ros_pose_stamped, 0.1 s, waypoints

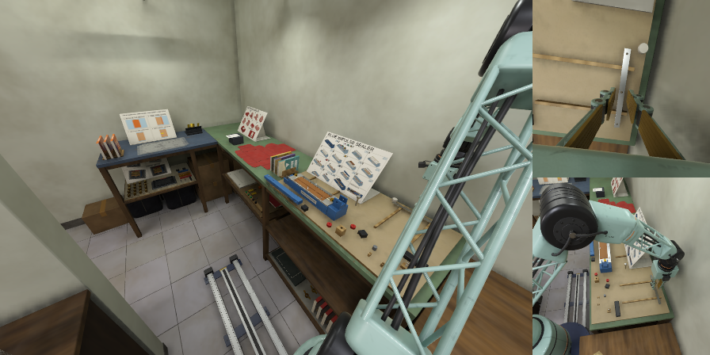R 212 -814 72, 1 1 -100, 0 -100 -1, 30. Base. Camera 56 162 648, 72 -45 -53, -53 -85 0
pose: {position: {x: 0.2125, y: -0.8139, z: 0.0718}, orientation: {x: -1.000, y: 0.002, z: -0.003, w: 0.006}}
gripper: {position: 0.0297}
base: {forward: 0.0000, left: 0.0000, turn_left: 0.000}

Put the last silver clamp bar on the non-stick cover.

pose: {position: {x: 0.2131, y: -0.8148, z: 0.0623}, orientation: {x: -1.000, y: 0.002, z: 0.000, w: 0.001}}
base: {forward: -0.0001, left: 0.0000, turn_left: -0.001}
